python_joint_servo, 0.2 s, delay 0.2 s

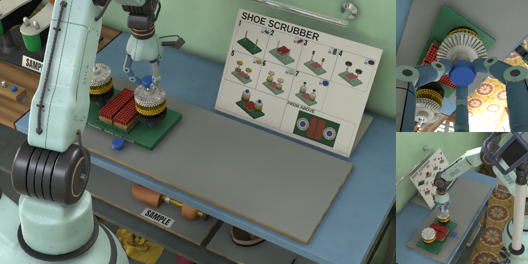R joints -27 27 100 -4 46 -164, 438 231 193, 0 1 -100, -97 -24 -1, 32, tips 0 -23 147, 21 12 146, -22 12 146. Torso joints 280. Base. Camera -464 -836 1274, 52 52 -68, 68 -73 -4
arm.servo_j([-0.472, 0.469, 1.750, -0.071, 0.798, -2.863])
arm.gripper.move(0.032)
arm.move_thumb(0.000, -0.023, 0.147)
arm.move_index(0.021, 0.012, 0.146)
arm.move_middle(-0.022, 0.012, 0.146)
torso.move(0.280)
base.move(0.000, 0.000, 0.000)

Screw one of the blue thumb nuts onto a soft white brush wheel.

arm.servo_j([-0.469, 0.477, 1.753, -0.072, 0.786, -2.865])
arm.gripper.move(0.017)
arm.move_thumb(0.000, -0.014, 0.143)
arm.move_index(0.010, 0.006, 0.141)
arm.move_middle(-0.012, 0.008, 0.142)
